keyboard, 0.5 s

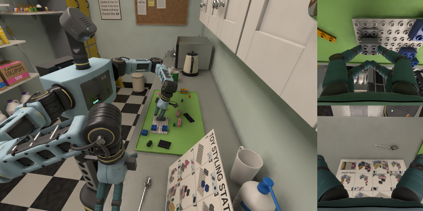R -105 414 223, 0 100 0, 12 0 99, 112, tips 19 -95 113, 19 94 113, -19 94 113, -19 -94 113. L -5 589 778, -31 95 5, -11 2 -99, 25, tips 18 19 130, 19 -22 131, -19 -5 126, -19 5 126. Base. Camera 636, 0 55 83, 100 0 0

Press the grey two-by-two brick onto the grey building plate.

L> f5 x15 thumb 0 5 3 index 0 -8 5 middle 0 -3 3 ring 0 3 3
